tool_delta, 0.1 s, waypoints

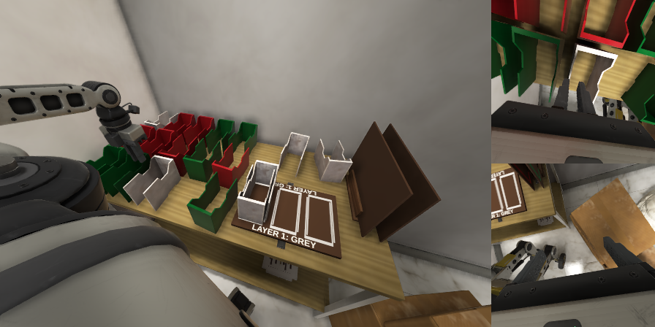R 425 232 -128, 11 92 37, 96 0 -29, 110. L -362 364 419, 1 100 0, 96 -1 -29, 16. Base. Head 38 43. Camera 521, 0 68 73, 100 0 0

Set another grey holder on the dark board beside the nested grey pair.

R500501501 L502496509501500501500 B500500500 E498500
